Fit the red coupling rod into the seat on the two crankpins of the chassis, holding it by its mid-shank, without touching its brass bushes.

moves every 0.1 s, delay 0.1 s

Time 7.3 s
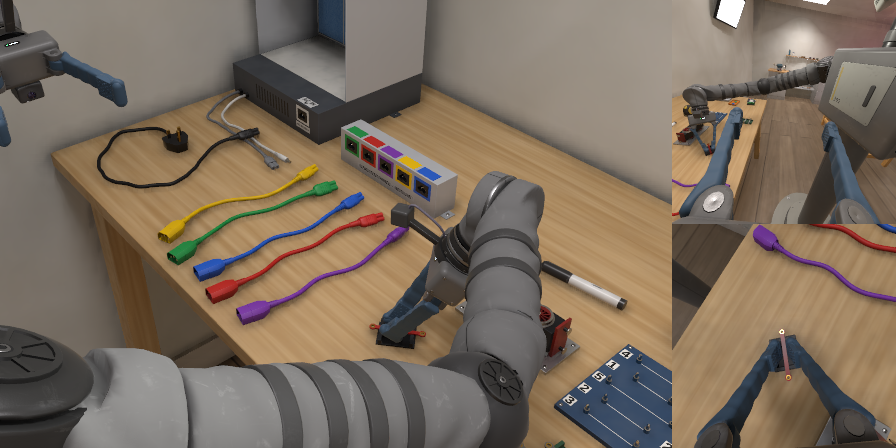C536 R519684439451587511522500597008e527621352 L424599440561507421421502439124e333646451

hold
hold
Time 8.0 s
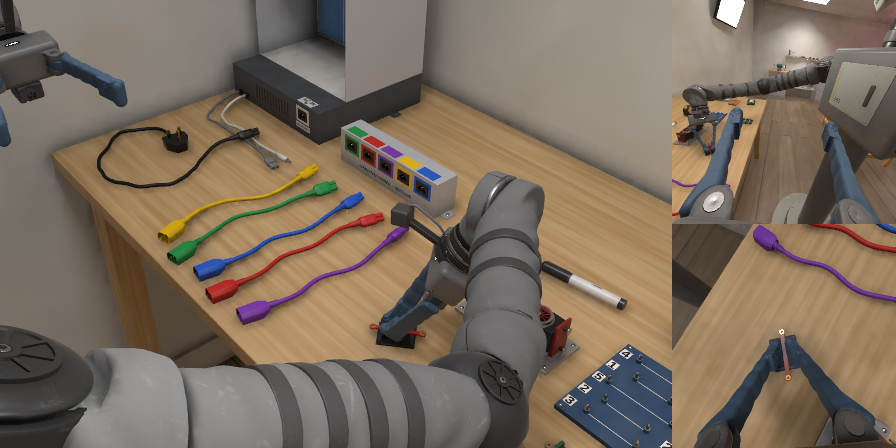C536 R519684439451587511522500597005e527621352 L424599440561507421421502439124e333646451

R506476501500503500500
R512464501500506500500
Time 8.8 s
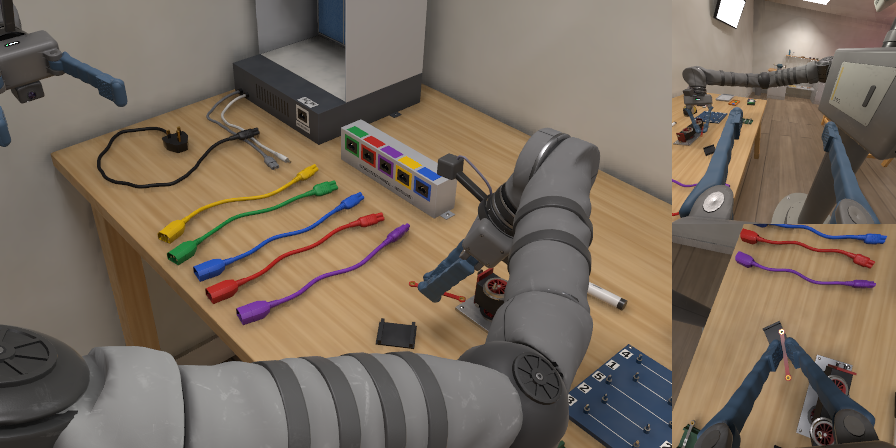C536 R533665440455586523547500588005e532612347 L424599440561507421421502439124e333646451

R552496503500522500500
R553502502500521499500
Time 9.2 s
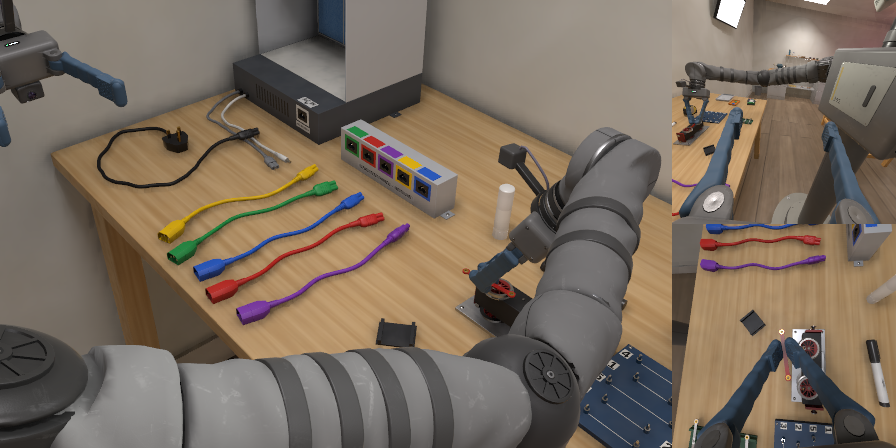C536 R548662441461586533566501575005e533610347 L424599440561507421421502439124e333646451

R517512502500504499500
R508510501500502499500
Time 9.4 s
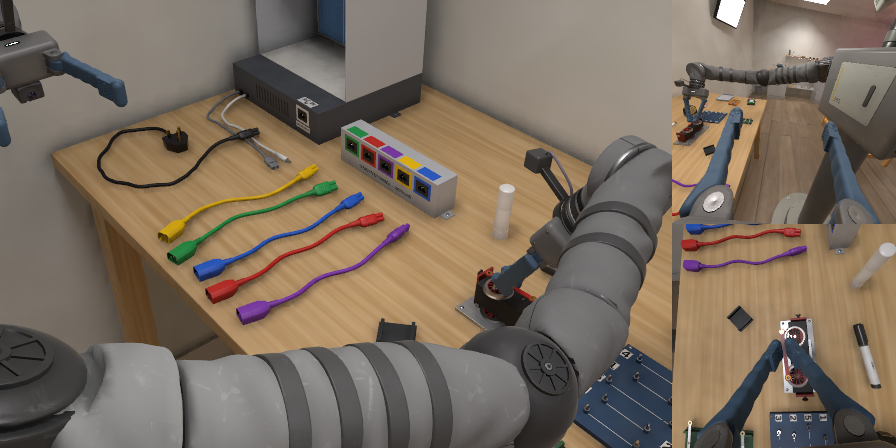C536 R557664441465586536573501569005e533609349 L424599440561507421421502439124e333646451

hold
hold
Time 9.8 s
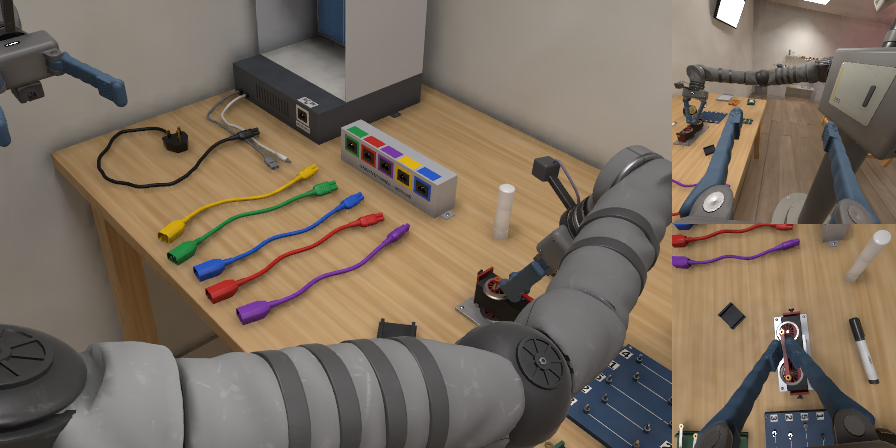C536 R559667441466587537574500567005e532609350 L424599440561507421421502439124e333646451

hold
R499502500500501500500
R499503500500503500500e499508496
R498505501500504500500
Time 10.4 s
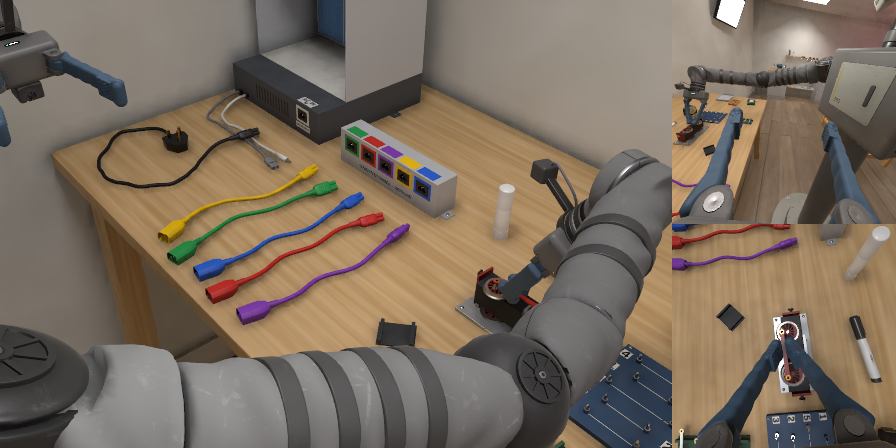C536 R559668441467587538576500565005e532611349 L424599440561507421421502439124e333646451

R500501500
hold
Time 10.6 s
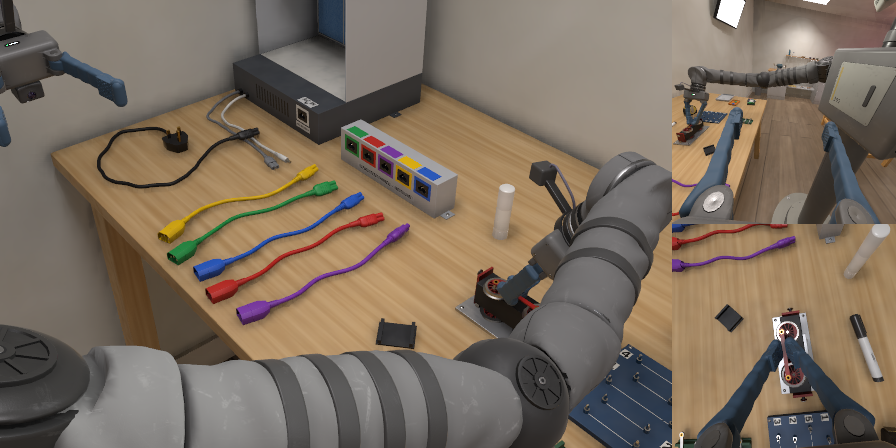C536 R559669442468587538577500564005e532612348 L424599440561507421421502439124e333646451

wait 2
R500501500
R500502500500501500500
R500504500
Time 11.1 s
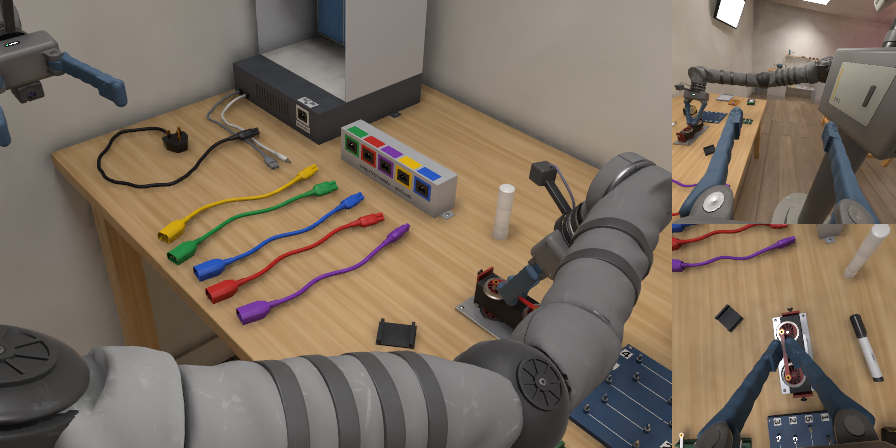C536 R559669441468587538577500564005e532612348 L424599440561507421421502439124e333646451

R500504500
R500505500
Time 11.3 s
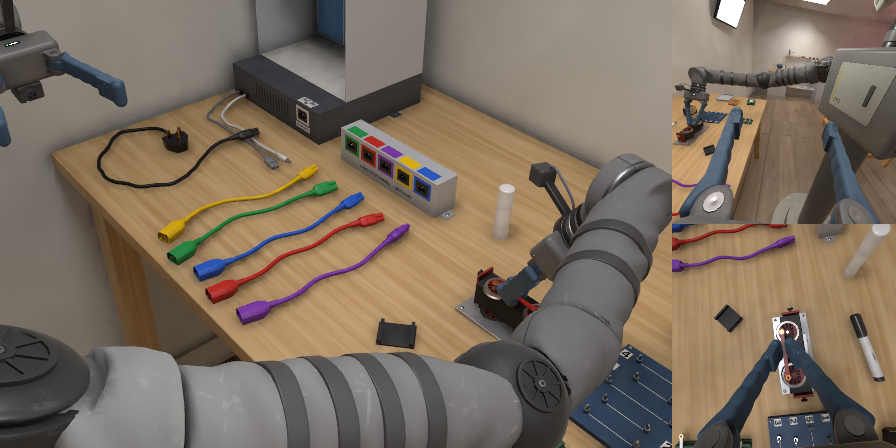C536 R559669442468587539578500563005e532613348 L424599440561507421421502439124e333646451

R500505500
R500505500
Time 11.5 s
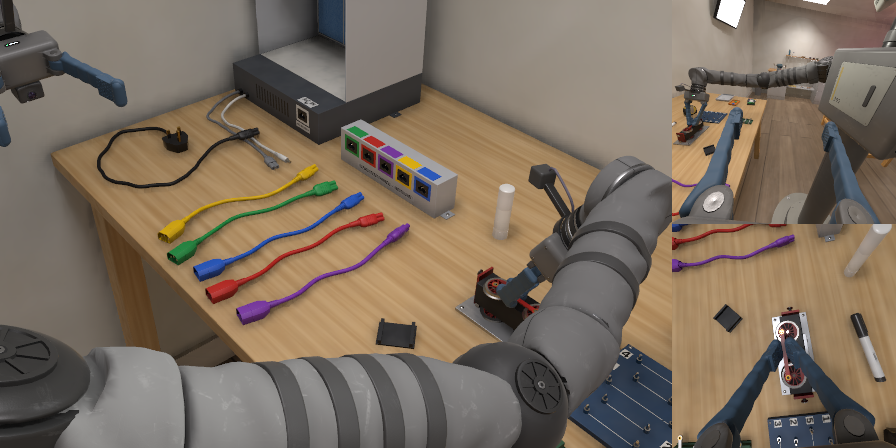C536 R559670442468587539578500563005e532613348 L424599440561507421421502439124e333646451

R500504500
hold
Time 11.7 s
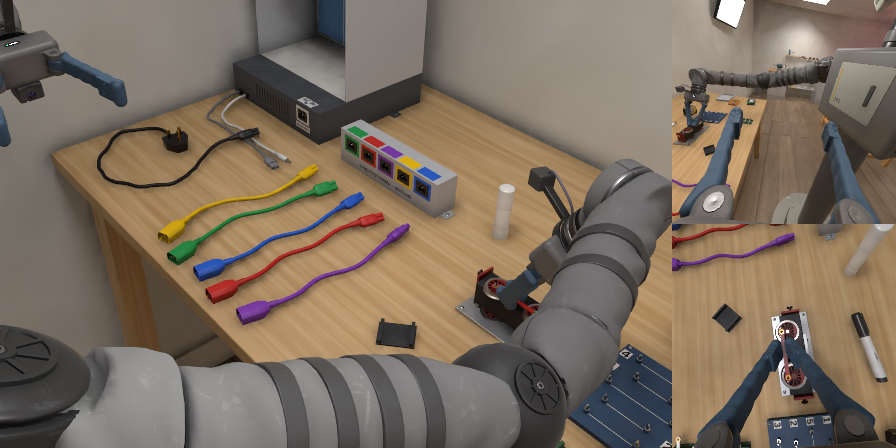C536 R559671442468587539578500563005e532614348 L424599440561507421421502439124e333646451

hold
hold
R500502500500500500524
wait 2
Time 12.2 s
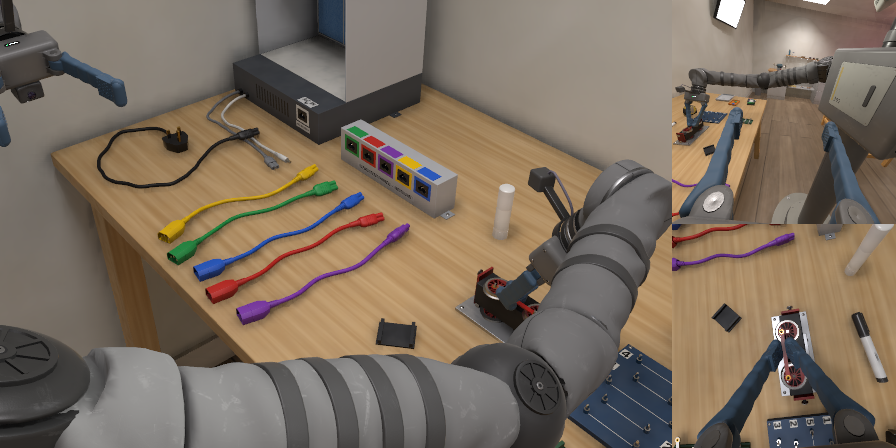C536 R559671442468587539578500563004e532614348 L424599440561507421421502439124e333646451

hold
hold
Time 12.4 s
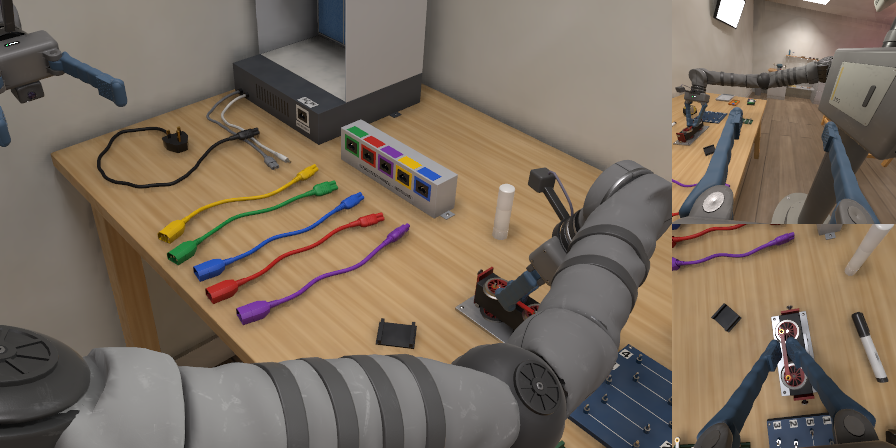C536 R559671442468587539578500563019e532614348 L424599440561507421421502439124e333646451

hold
R500498500
R500494500
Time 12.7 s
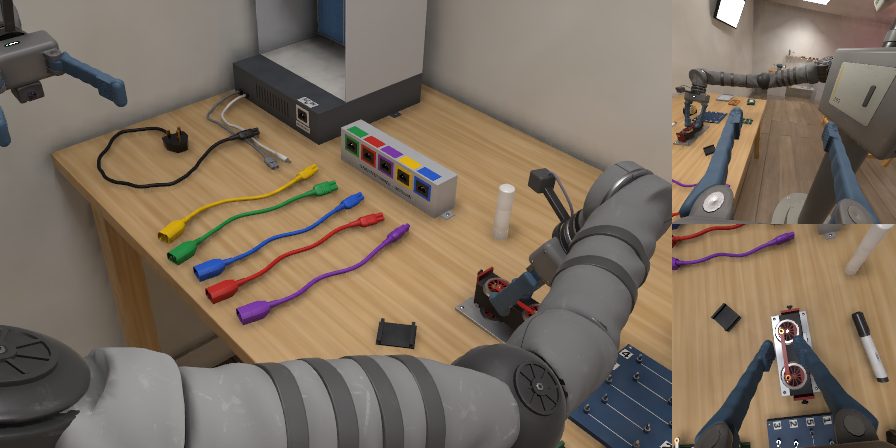C536 R559671441468587539578500563030e532614348 L424599440561507421421502439124e333646451

R501483499
R502468498
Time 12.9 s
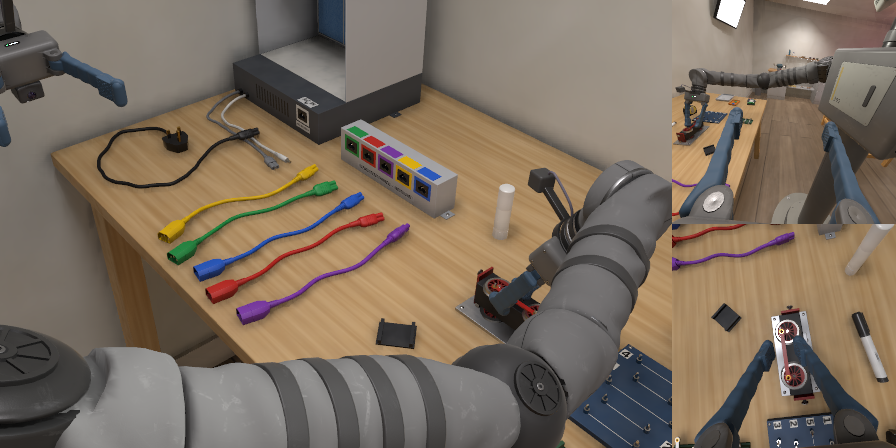C536 R559671442468587539578500563030e532614348 L424599440561507421421502439124e333646451

R507457492
R513451484
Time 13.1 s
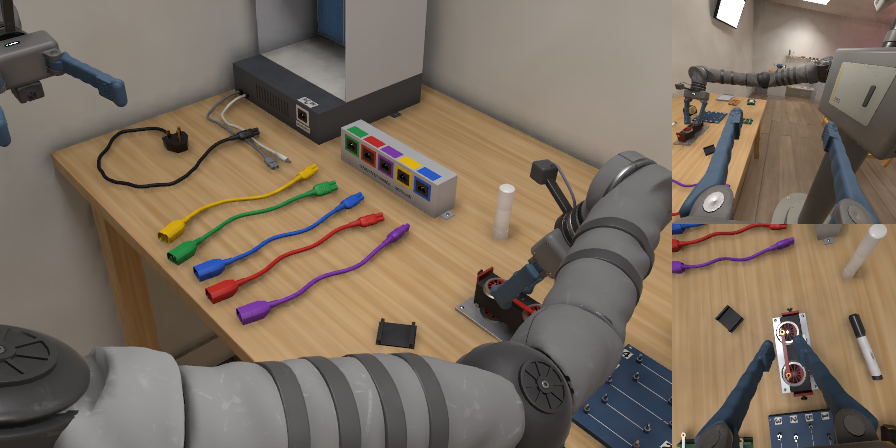C536 R559668441468587539578500563030e533612347 L424599440561507421421502439124e333646451

R521456474
R527464467
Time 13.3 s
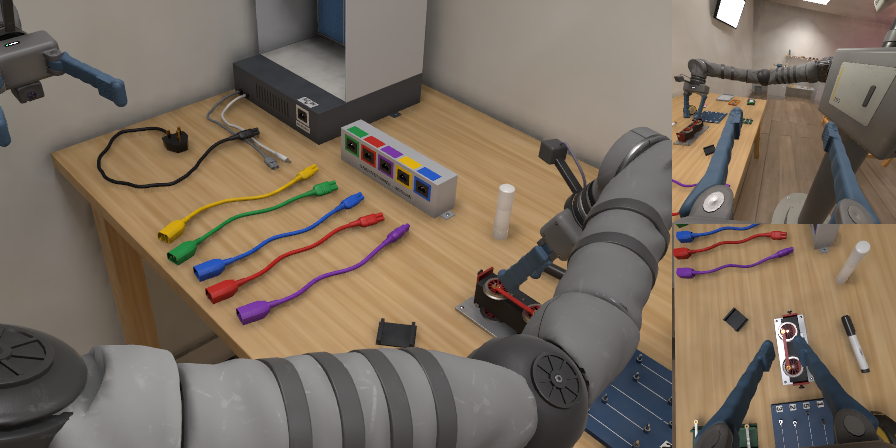C536 R561658439469587539578500563030e535608345 L424599440561507421421502439124e333646451

R527475468
R522485473
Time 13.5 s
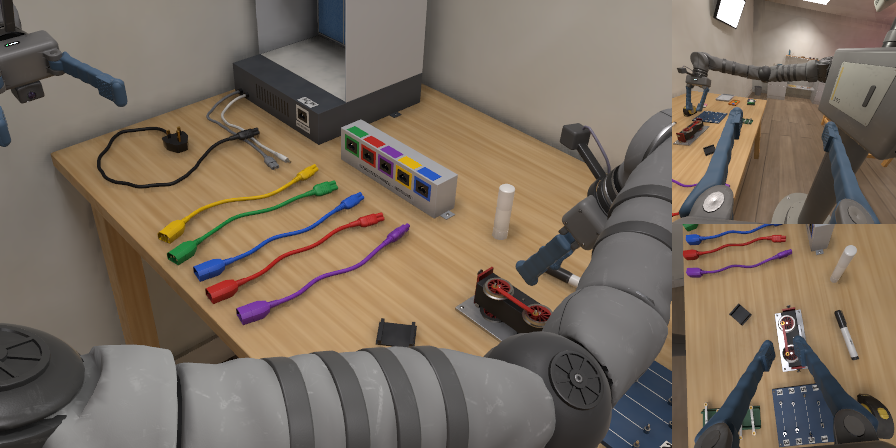C536 R565651434469587539578500563030e537604341 L424599440561507421421502439124e333646451

R514492483
hold
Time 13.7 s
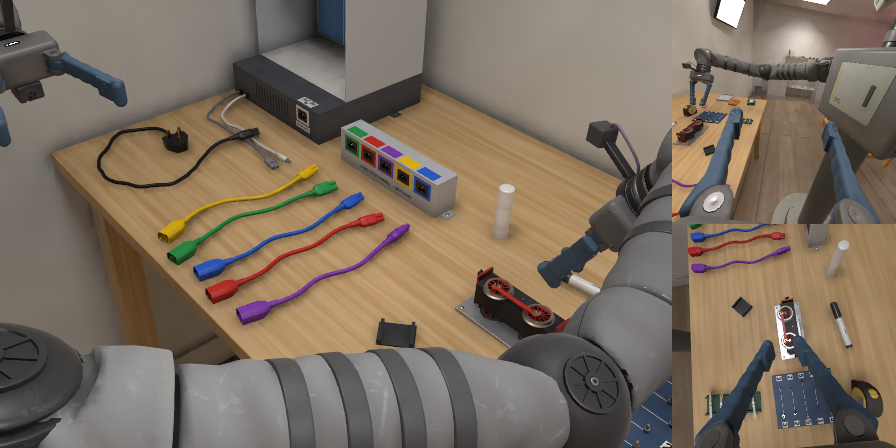C536 R570647428468586539578500563030e538601338 L424599440561507421421502439124e333646451

R503499497
hold
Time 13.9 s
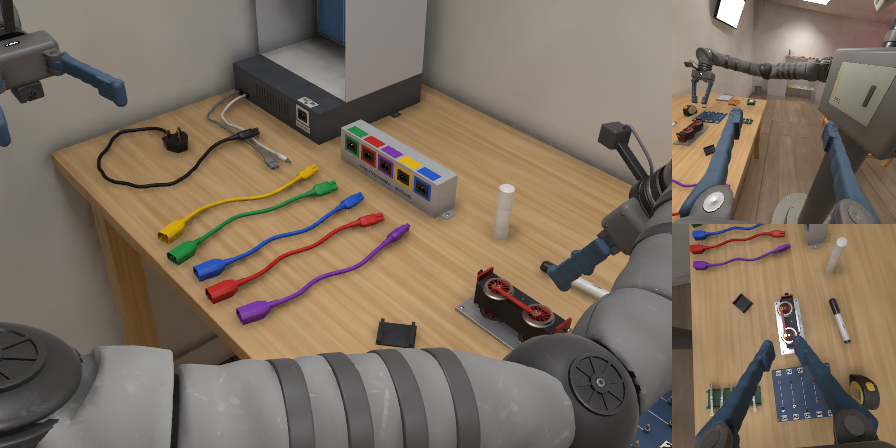C536 R571646426468586539578500563030e539600337 L424599440561507421421502439124e333646451

R500500500
hold
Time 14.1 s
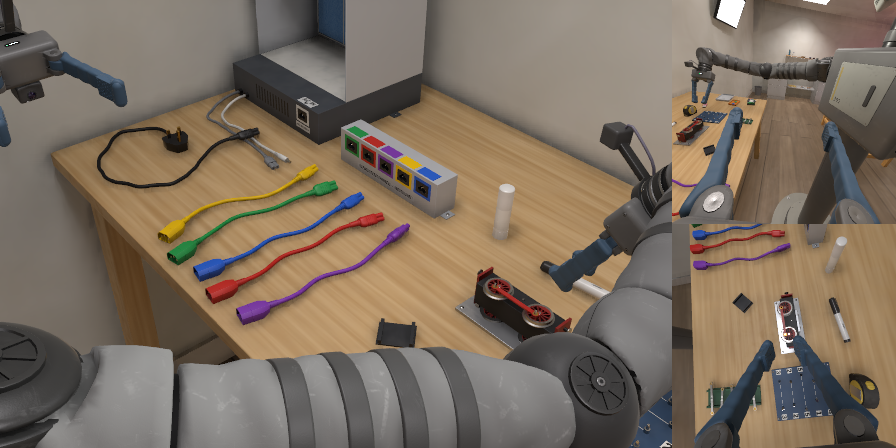C536 R572646426468586539578500563030e539600337 L424599440561507421421502439124e333646451

hold
hold
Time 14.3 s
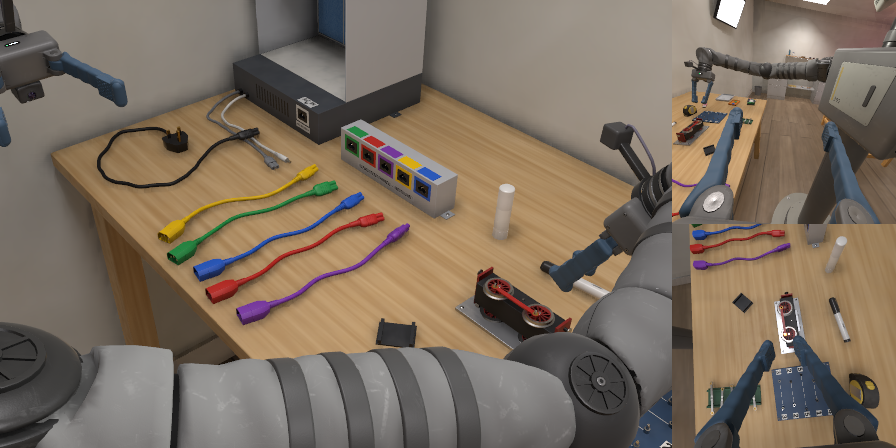C536 R572646426468586539578500563030e539600337 L424599440561507421421502439124e333646451

hold
hold
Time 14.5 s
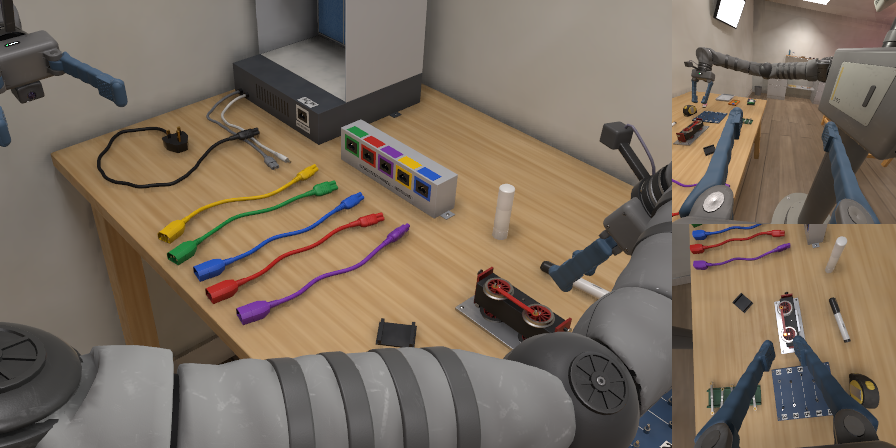C536 R571646426468587539578500563030e539600337 L424599440561507421421502439124e333646451

hold
hold
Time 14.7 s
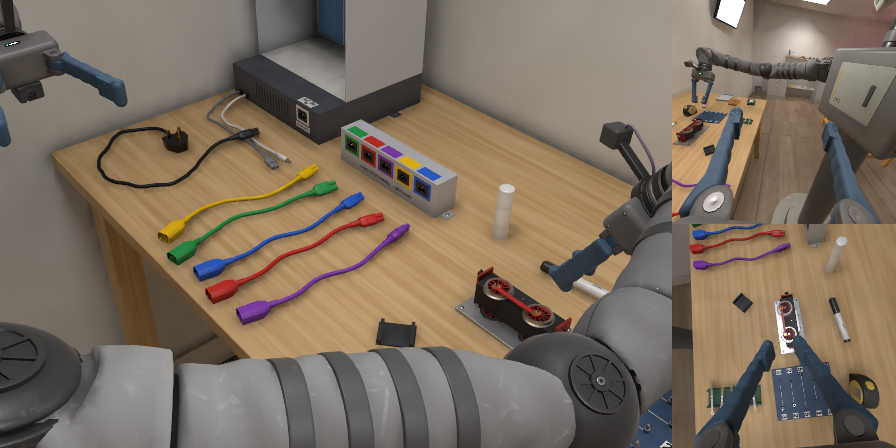C536 R571646426468587539578500563030e539600337 L424599440561507421421502439124e333646451

done
